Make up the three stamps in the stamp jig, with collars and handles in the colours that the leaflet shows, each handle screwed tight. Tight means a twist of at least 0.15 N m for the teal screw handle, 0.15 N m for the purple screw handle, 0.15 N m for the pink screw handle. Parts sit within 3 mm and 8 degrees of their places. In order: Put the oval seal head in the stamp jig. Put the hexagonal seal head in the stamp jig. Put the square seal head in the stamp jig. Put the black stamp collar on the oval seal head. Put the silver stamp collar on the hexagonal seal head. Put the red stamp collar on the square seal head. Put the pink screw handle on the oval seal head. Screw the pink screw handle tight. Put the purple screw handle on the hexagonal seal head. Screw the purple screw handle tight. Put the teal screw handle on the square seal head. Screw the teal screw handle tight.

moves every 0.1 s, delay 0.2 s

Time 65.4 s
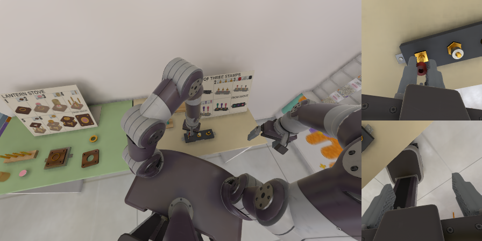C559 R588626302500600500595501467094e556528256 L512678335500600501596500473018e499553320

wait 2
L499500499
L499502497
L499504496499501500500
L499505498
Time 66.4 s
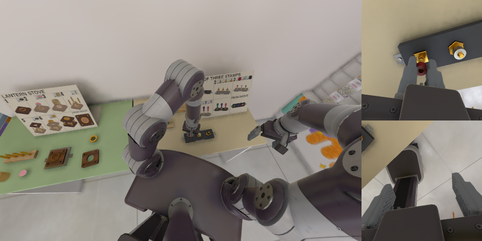C559 R588626302500600500595501467094e556528256 L513680334500600500596500472018e501556321

L499505499
L499505499
L499505499
L499503499
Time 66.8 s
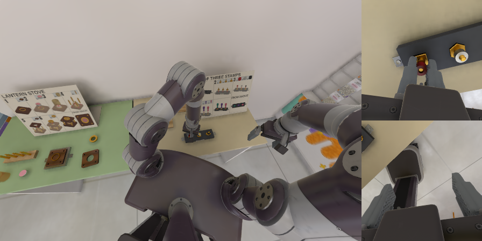C559 R588626302500600500595501467094e556528256 L513683334500600500596500472018e502557322

hold
hold
L500500499500500500514
L500500499500500500511
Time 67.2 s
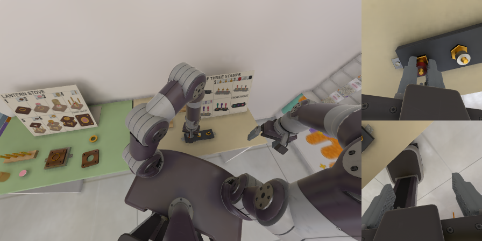C559 R588626301500600500595501467094e556528256 L513684334500600500596500472018e502559322

hold
L499499500
L499497500
L499492500
